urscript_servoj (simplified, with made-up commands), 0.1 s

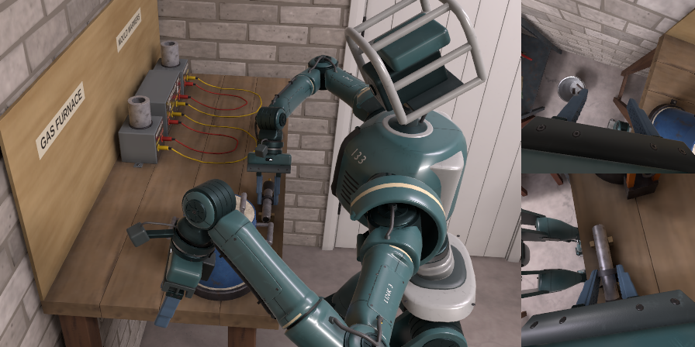R joints 86 61 -93 132 97 -63 153, 324 -119 23, -5 45 -89, 100 9 -1, 31. L joints 76 80 -44 109 -95 105 34, 420 435 204, 35 7 -93, 17 -99 -1, 71. Torso joints 315. Base. Camera 191 1064 887, 11 -83 -55, -99 -15 3
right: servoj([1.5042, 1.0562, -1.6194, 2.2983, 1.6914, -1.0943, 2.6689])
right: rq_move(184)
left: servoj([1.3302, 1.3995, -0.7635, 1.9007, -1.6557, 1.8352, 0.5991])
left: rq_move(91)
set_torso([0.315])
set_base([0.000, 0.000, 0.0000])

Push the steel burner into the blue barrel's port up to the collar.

right: servoj([1.5407, 1.0476, -1.5828, 2.2895, 1.7469, -1.1315, 2.6741])
right: rq_move(236)
